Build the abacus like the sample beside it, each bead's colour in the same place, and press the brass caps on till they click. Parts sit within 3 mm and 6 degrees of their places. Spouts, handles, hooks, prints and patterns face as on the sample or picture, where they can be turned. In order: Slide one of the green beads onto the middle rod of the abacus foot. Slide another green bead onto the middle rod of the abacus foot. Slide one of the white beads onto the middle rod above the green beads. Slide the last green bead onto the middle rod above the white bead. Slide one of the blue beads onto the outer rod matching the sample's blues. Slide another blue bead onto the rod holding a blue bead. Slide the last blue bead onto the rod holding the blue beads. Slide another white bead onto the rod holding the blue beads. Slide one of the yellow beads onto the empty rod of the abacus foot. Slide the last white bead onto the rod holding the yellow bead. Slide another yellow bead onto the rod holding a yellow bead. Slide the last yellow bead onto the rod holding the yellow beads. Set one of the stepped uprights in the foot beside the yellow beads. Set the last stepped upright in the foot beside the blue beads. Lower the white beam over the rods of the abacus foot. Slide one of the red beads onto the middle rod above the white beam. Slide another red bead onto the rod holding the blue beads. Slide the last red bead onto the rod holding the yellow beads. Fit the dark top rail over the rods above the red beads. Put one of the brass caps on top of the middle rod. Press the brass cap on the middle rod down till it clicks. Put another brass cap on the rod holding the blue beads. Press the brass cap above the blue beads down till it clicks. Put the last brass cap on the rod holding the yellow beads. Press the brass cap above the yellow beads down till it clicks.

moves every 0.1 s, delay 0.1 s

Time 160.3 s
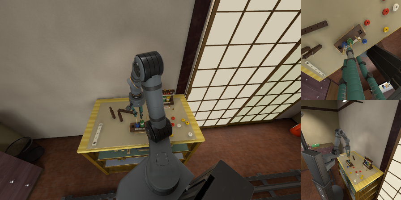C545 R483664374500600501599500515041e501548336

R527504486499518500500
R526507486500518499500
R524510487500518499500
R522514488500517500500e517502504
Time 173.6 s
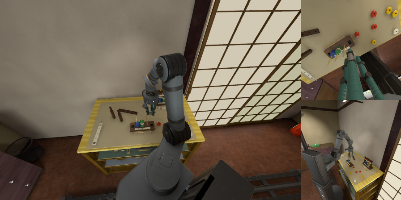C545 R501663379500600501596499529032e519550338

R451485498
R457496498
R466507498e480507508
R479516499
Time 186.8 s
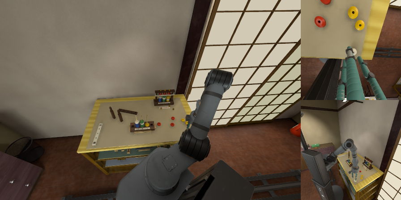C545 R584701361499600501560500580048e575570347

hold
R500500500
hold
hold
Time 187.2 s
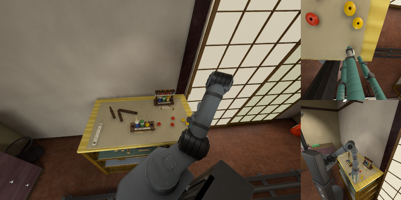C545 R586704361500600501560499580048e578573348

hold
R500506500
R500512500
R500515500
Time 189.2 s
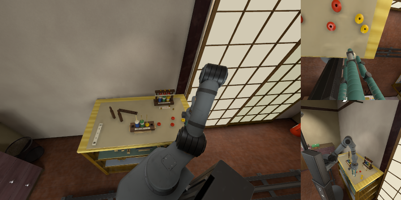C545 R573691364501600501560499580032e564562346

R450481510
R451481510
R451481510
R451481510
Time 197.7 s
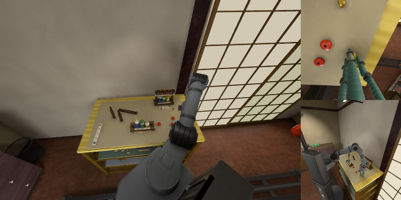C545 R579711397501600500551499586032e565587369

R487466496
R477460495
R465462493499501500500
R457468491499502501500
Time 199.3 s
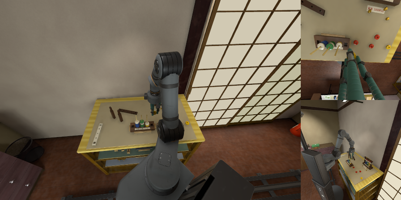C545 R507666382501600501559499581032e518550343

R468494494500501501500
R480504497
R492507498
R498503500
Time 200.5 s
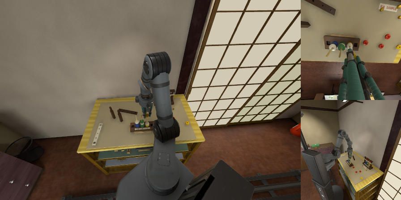C545 R495673380500600501560500580032e508551345

R500540500
R500540500
R500534500
R500525500500500500510
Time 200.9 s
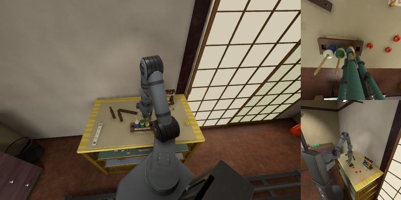C545 R495690380500600500560500580032e503560358

R500513500500500500508
R500505500
hold
hold
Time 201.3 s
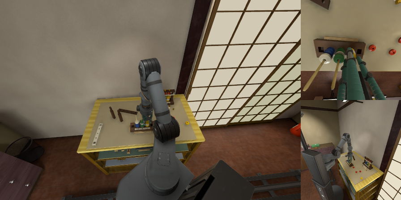C545 R495695380500600500560500580040e501565363

R500500500
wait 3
R500490500
R500478500
R500464499
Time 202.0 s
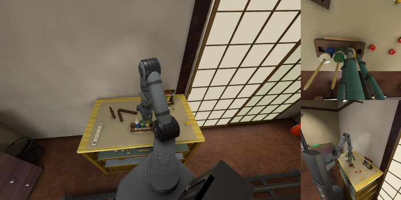C545 R495694380500600500560500580040e502564362

R500455499
R501451500
R503453501
R510463501
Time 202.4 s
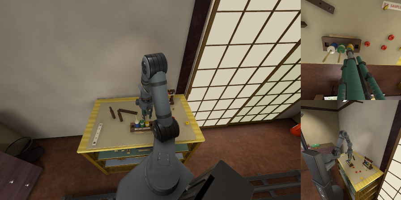C545 R495676380500600501560499580040e507553348

R520478502
R533496504
R543510505500500500508
R548518505
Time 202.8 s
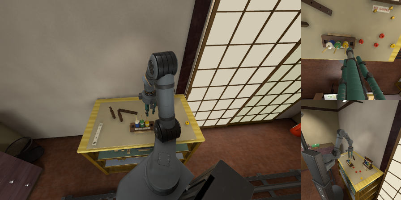C545 R503665381500600501560499580040e515549341

R549520505
R549521504
R549520505
R549520505
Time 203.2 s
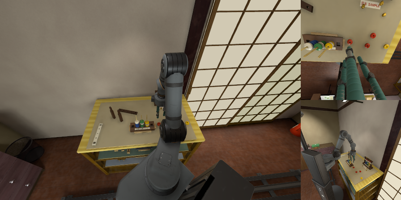C545 R524674383500600500560500580048e526552347

R549520505
R549520505
R549519505
R549520505
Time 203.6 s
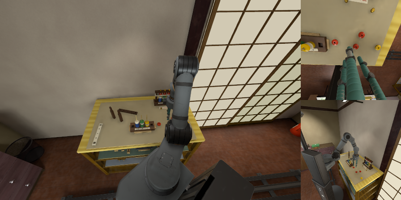C545 R543681384499600500560500580048e540558354

R549520505
R550520505
R550520505
R547521505
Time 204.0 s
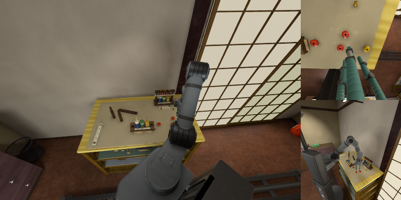C545 R567691387500600500560500580048e556567358

R543522504
R531522503
R517520502
R506512502
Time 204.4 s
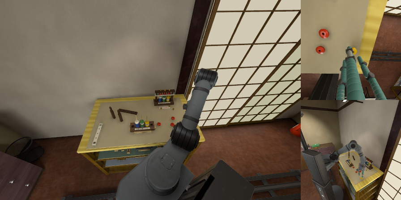C545 R585701388499600500560500580048e569577360

R501505501
hold
hold
hold
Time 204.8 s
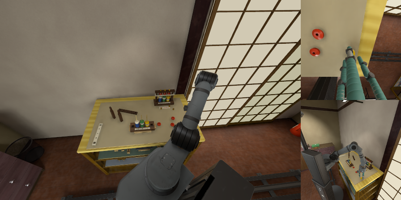C545 R587704388500600501560499580048e571580361

hold
R500506500
R500512500
R500515500
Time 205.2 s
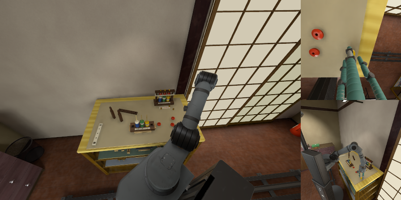C545 R587705388500600501560499580048e571581362

R500515500500500500460
R500510500500500500460
R500504500500500500460
R500500500500500500460
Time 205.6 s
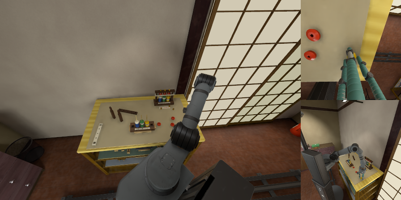C545 R587711388500600501560500580037e572585364

R500500500
hold
hold
hold
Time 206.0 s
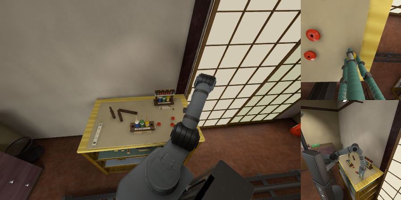C545 R587711388500600500560500580032e572586364

hold
R499490500
R496479500
R488468498
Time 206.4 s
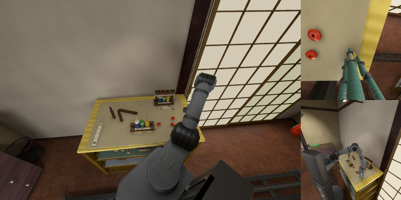C545 R586708388500600501560499580032e571584363

R478462497
R467463497
R459468496499500500500
R454474496e468476490
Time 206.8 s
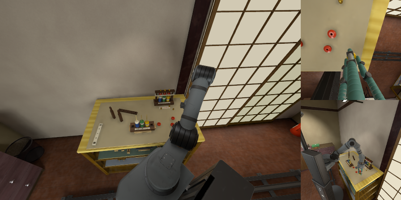C545 R578695388500600501560499580032e563571359

R451479495
R451481494
R451481495
R450481496
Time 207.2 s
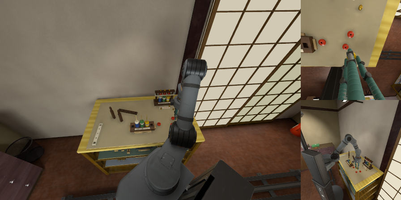C545 R555684386501600501560499580032e548561354

R450482495
R451482495
R451481495
R451481495
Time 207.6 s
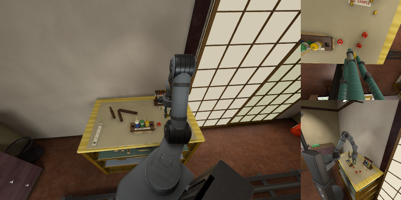C545 R533675384501600501560499580032e534554349

R451481495
R451481495
R451481495
R453483496
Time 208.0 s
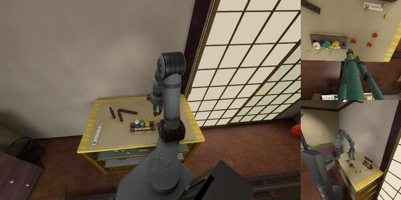C545 R512667381500600501560499580032e521550343

R458487496
R470496497
R482505499
R492506500
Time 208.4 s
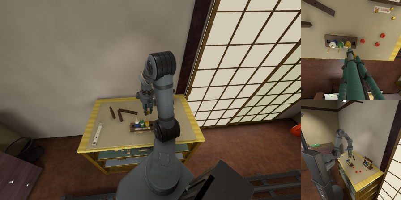C545 R497663380501600501560499580032e512549339

R498503500
hold
hold
hold
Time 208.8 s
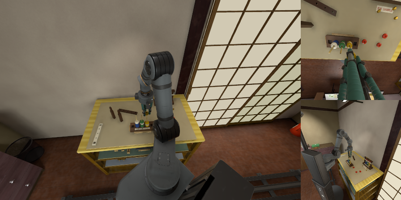C545 R495664380500600500560500580032e510549341

hold
R501507500
R501514500
R500521500
R500526501
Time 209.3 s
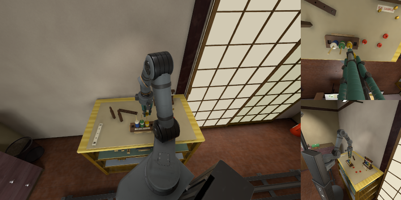C545 R495667380500600500560500580032e509550343

R500535500
R500541500
R500538500
R500529500501500500510
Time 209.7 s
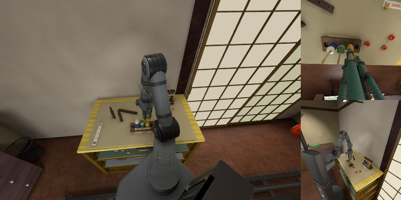C545 R495682380500600500560500580032e505556354

R500516499501500500508
R500506499
R500501500
hold
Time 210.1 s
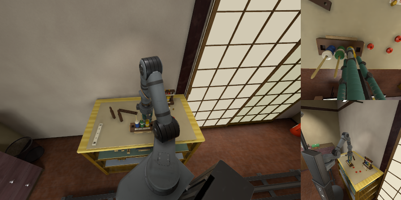C545 R495690380500600501560499580040e502561360

hold
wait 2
R500490500
R500479500
R500465500
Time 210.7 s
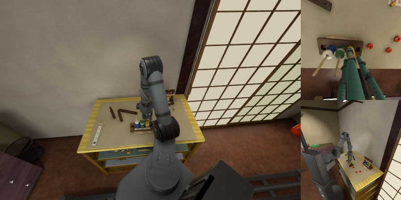C545 R495687380500600501560499580040e503560358

R499456500
R496453501
R492457502499501500500
R484469504499507500500
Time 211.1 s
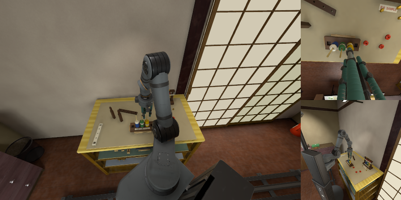C545 R494671380500600501560499580040e507551345

R477483506499513500503
R472493508499517500500
R471498508500518500500
R471501508500518500500
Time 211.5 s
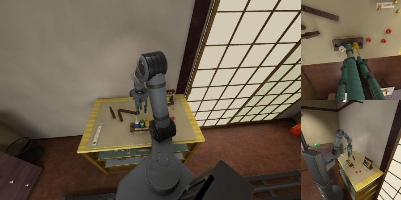C545 R484662383500600500575500566043e504550342

R471501508500518500500
R471501508500517500500
R471501508501517500500
R471501508501518500500
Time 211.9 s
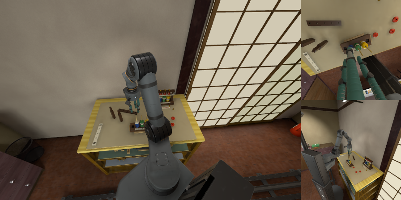C545 R472662386500600500590500544043e495552345

R471501507500518500500
R471501507500518501500
R471501508501517501500
R471500508501517500500
